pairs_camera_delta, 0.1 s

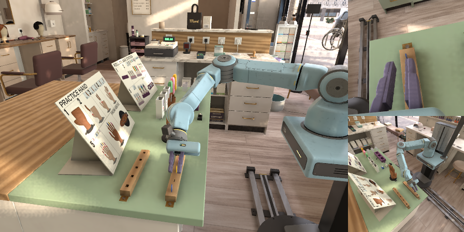R -4 159 719, -13 85 -51, -99 -7 14, 15. Base. Camera 514, 0 -92 -40

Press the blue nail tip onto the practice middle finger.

position x=-1 y=+4 z=-1 | base forward=+0 left=+0 turn_left=+0.0
